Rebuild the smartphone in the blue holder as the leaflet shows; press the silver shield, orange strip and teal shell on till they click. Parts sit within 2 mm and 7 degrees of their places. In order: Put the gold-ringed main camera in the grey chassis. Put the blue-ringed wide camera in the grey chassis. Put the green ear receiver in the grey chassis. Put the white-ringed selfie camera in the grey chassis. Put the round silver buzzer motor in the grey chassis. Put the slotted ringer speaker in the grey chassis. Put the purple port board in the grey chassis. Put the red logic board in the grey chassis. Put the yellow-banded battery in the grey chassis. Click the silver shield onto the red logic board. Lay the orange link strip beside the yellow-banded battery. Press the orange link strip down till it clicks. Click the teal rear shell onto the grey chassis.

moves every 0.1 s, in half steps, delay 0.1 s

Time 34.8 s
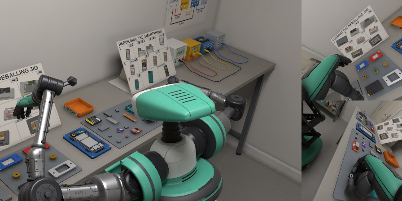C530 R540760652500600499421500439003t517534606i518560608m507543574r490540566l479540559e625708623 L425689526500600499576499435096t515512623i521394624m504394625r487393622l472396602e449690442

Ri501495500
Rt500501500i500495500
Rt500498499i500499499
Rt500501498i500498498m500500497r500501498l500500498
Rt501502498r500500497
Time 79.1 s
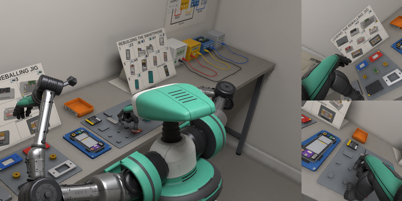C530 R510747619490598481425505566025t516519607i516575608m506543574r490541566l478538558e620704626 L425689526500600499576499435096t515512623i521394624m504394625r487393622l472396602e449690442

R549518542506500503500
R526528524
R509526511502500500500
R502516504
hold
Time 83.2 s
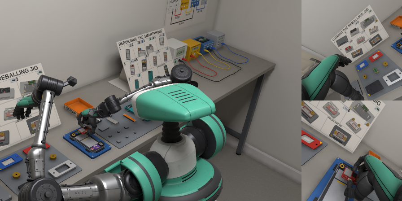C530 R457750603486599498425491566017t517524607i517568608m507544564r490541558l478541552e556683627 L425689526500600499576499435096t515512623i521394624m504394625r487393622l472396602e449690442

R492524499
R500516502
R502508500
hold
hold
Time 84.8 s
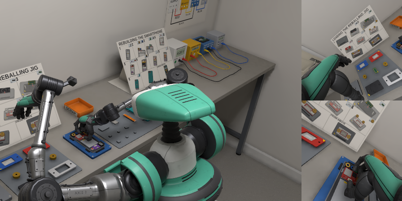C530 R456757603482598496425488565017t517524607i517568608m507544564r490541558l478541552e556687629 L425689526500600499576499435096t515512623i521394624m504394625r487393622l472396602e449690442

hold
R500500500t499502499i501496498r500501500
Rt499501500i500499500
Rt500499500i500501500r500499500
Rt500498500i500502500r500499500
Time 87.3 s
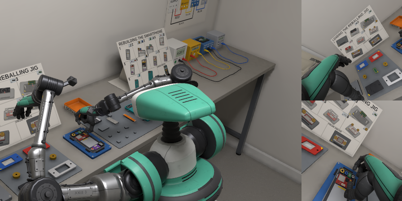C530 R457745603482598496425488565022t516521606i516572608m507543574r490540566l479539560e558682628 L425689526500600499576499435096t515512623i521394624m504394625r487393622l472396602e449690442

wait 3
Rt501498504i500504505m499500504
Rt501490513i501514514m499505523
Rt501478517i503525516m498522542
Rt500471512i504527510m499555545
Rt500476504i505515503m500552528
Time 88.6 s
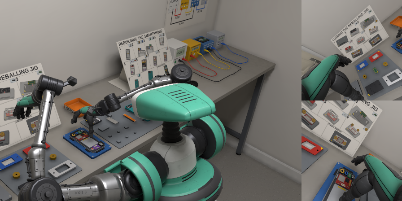C530 R457745603482598496425489565096t515487623i524606624m506606625r490540566l479539560e558682628 L425689526500600499576499435096t515512623i521394624m504394625r487393622l472396602e449690442

R502498504t500503501i500493501m500497500
R503496514500500498500t500508501i500487501m500491500
R507496535501500494500t500511501i500484501m500488500
R514498551501500492500t500512500i500487500m500488500
R516498566501500490500t499512500i500487500m500488500
R516498572501502488500t499513500i500487500m500488500e524498506
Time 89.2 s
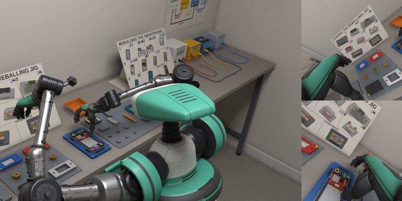C530 R459744611486599497424492565075t516500624i524588625m506593625r490540566l479539560e563683630 L425689526500600499576499435096t515512623i521394624m504394625r487393622l472396602e449690442

R516500574503502488500t500514500i500494500m500488500
R516498572503500488500t500512500i500495500m500489500
R518500572501500488500t501511499i499494499m500495499r500500499l500500499
R516502570503502490500t500499500i500498500m500499500r500500501l501500500
R513510555503502492500t500501500i500499500m500498500
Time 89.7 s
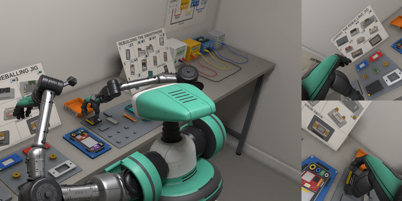C530 R464745633498600499425499566043t515518624i523575625m506578625r490540565l479539559e567684631 L425689526500600499576499435096t515512623i521394624m504394625r487393622l472396602e449690442

R509516537501500494500t501518497i499492499m500489498r500501499l500500499
R504514520500500496500t500501500i500501500m500498500r500501500l499500500
R501510508l499500500e496496498
R500506500r500500501l500500501e500494498
hold
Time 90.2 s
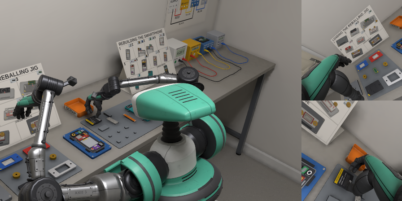C530 R465748638501600499425501566041t515520624i523575625m506575625r490541566l478539559e567685632 L425689526500600499576499435096t515512623i521394624m504394625r487393622l472396602e449690442

Rl501500500
hold
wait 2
R500500500
R500502498
R500510498
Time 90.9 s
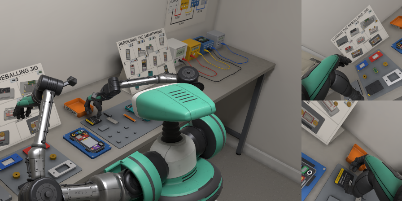C530 R465748638501600499425501566044t515517624i524576625m506576625r490541566l479539560e567685632 L425689526500600499576499435096t515512623i521394624m504394625r487393622l472396602e449690442

R502518500
R502522500
R500520500
R500512500
R500506500
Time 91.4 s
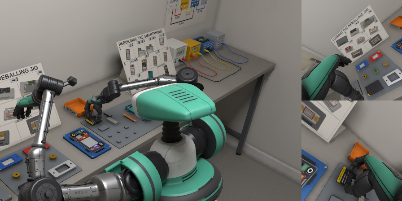C530 R465753638501600499425501566044t515517624i524576625m506576625r490541566l479539560e567687632 L425689526500600499576499435096t515512623i521394624m504394625r487393622l472396602e449690442

hold
hold
Rt500503500i500498500m500498500
Rt500505500i500496500m500495500
hold
Rt500504500i500496500m500495500
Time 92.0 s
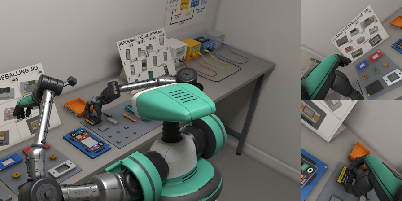C530 R465753638501600499425501566039t515520624i524573625m506574625r490541566l479539560e567687632 L425689526500600499576499435096t515512623i521394624m504394625r487393622l472396602e449690442

Rt500499500i500496500m500499500
hold
Rt500501500i500501500
Rt500506499i500499500m500497499r500500499l500500499
Rt501509499i500497500m500495499r500500497l500500497
Rl501500497
Rr500500497
R500502500500500500500r500500497l501501498
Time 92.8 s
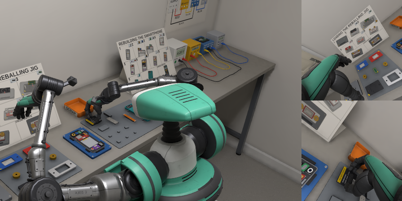C530 R465753638501600499425501566038t515521624i524572626m506574626r490540563l479539557e567687632 L425689526500600499576499435096t515512623i521394624m504394625r487393622l472396602e449690442

Rl500500498
Rr500500497l500500498
R500500500r500500497l500500498
R500496500
R500490500r500501497l500501498
R500480498
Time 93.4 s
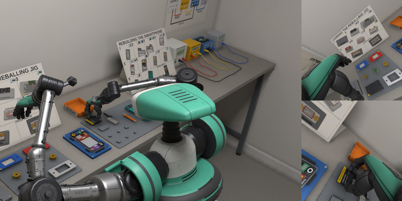C530 R465753638501600499425501566037t515520624i524572626m507574626r491541558l479540553e567687632 L425689526500600499576499435096t515512623i521394624m504394625r487393622l472396602e449690442

R500462496500502500500
R501448492500508500500r499501499l500501499
R502454480500522500500e491470487
R501468464500538500500e473468482
R500484450500552502500r500501499l500501499e458470476
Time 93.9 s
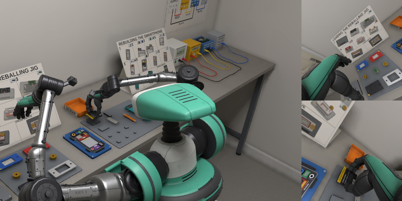C530 R465743634500600499436501577037t515520624i524572626m507574626r490542557l478541552e565681630 L425689526500600499576499435096t515512623i521394624m504394625r487393622l472396602e449690442

R501494442500560502500e444474471
R503502438500562500500e437478466
R501500438498564500500e433482462
R501498438498564502500e429490460
R501500438498564502500e433494458
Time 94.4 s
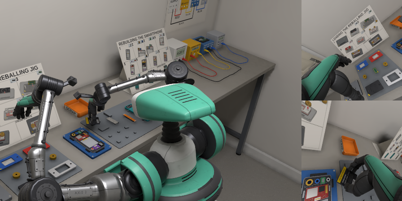C530 R466742616497600499494501600037t515520624i524572626m507574626r490543556l478542551e549676621 L425689526500600499576499435096t515512623i521394624m504394625r487393622l472396602e449690442

R501500438498564500500
R501502438498564500500
R501500438498564500500
R501500440496562500500e448512457
R501504444496556502500e455506458
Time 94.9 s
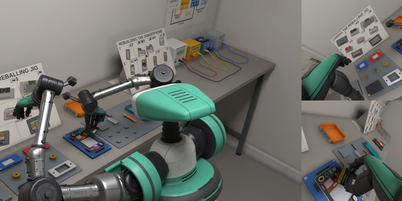C530 R466742602497600499545502589037t515520624i524572626m507574626r490543556l478542551e533678609 L425689526500600499576499435096t515512623i521394624m504394625r487393622l472396602e449690442

R502512454498548502500e465500461
R502522472498532500500e474502472
R501530486498516500500
R500526496
R500514500
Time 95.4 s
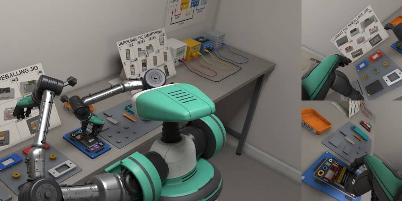C530 R466748594496600499566504575037t515520624i524572626m507574626r490543556l478542551e528679603 L425689526500600499576499435096t515512623i521394624m504394625r487393622l472396602e449690442

R500504500
hold
R500500500
hold
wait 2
R502500500
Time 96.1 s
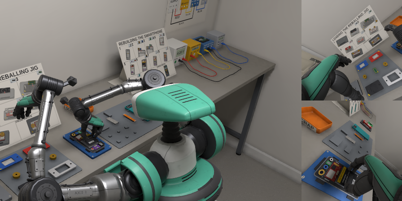C530 R466749595496600499566504575037t515520624i524572626m507574626r490543556l478542551e527680604 L425689526500600499576499435096t515512623i521394624m504394625r487393622l472396602e449690442

R502504498502502500500
R500508498
R500512500
R500512500
R502508500
hold
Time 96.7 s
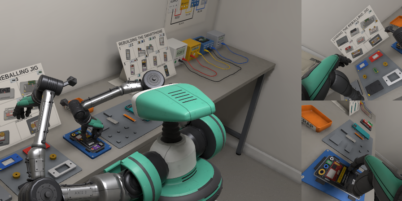C530 R466751594496600500567503574037t515520624i524572626m507574626r490543556l478542551e527681604 L425689526500600499576499435096t515512623i521394624m504394625r487393622l472396602e449690442

R504500500
R504500500
R504500500
hold
hold
